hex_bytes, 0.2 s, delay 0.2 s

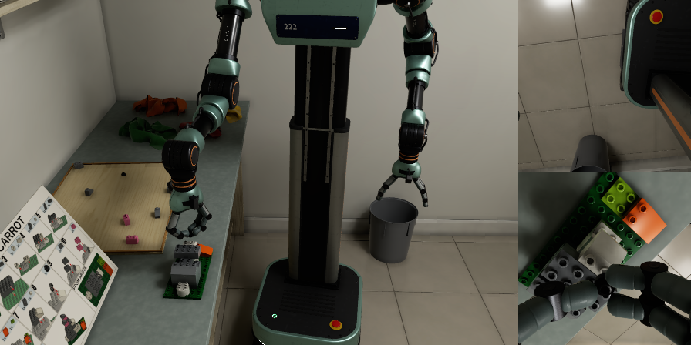R -191 770 1058, 2 100 1, 76 -2 65, 5, tips 0 -13 130, 12 9 131, -12 9 131. L 461 894 1412, 0 100 0, -98 0 21, 126, tips 0 75 145, 12 -74 147, -12 -74 147. Base. Camera 1681, -1 49 87, 100 2 0

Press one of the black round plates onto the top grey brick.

7F9801859816800800FFF800800800800800800800800800800800800800800800000800800800800800800800800800800800800
